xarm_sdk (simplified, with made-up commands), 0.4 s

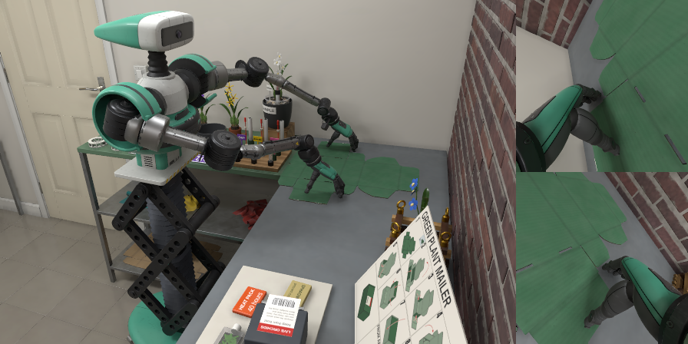R 518 198 871, -11 -4 -99, 92 37 -12, 96, tips 15 -13 123, 21 104 125, 3 108 125, -13 107 122, -28 101 104. L 512 625 869, -16 28 -95, -98 -13 12, 96, tips 15 12 123, 21 -108 123, 3 -106 125, -13 -107 122, -27 -101 104. Base. Camera 776 -1161 1650, -31 84 -45, 94 33 -4
right.set_servo_cartesian([518.3, 198.3, 871.2, -173.3, 0.1, 111.8])
right.set_gripper_position(850)
right.move_thumb(14.7, -12.5, 122.9)
right.move_index(20.9, 104.4, 124.7)
right.move_middle(2.7, 108.1, 125.0)
right.move_ring(-12.9, 106.8, 121.7)
right.move_little(-27.5, 101.0, 104.0)
left.set_servo_cartesian([511.8, 624.6, 869.0, 172.5, 17.2, -84.9])
left.set_gripper_position(850)
left.move_thumb(15.1, 11.9, 123.1)
left.move_index(20.8, -107.7, 123.4)
left.move_middle(3.3, -106.4, 125.3)
left.move_ring(-12.8, -106.9, 121.8)
left.move_little(-27.1, -100.9, 104.0)
base.move(0.0, 0.0, 0.0)

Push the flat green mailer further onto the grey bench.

right.set_servo_cartesian([507.0, 160.5, 868.0, -172.6, 0.1, 111.3])
right.move_thumb(14.8, -12.5, 122.9)
right.move_index(20.9, 105.4, 124.7)
right.move_middle(4.9, 105.0, 126.2)
right.move_ring(-12.8, 106.5, 121.6)
right.move_little(-27.7, 104.1, 102.2)
left.set_servo_cartesian([504.6, 578.6, 864.5, 171.3, 16.6, -86.1])
left.set_gripper_position(849)
left.move_thumb(15.4, 11.9, 123.2)
left.move_index(24.1, -103.1, 124.9)
left.move_middle(4.3, -106.3, 125.3)
left.move_ring(-12.8, -107.1, 121.7)
left.move_little(-27.8, -104.1, 101.9)
base.move(-0.2, 0.1, 0.1)
